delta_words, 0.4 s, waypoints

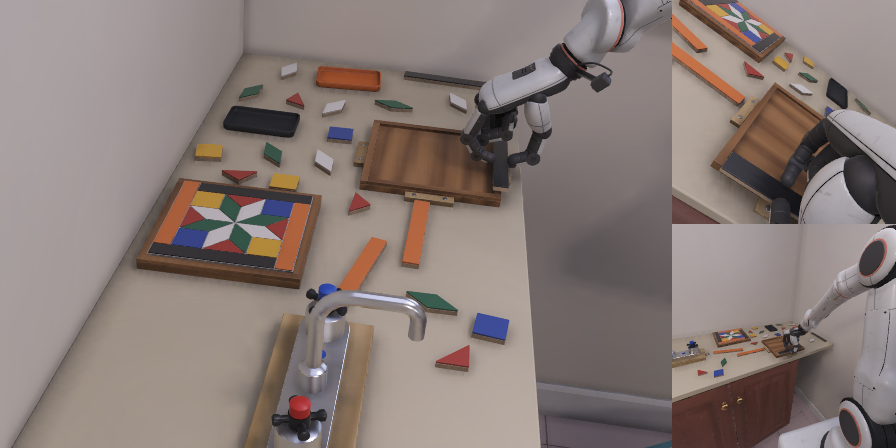R 330 740 1375, 1 100 -2, -99 1 14, 8, tips 25 45 155, 26 85 157, 9 64 89, -14 61 80, -32 59 72. Base. Camera 768, 4 54 84, 100 -7 0

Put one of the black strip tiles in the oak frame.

R right 1 down 12 near 1 close 8t502516493i503485492m500500500r500499500l500500500
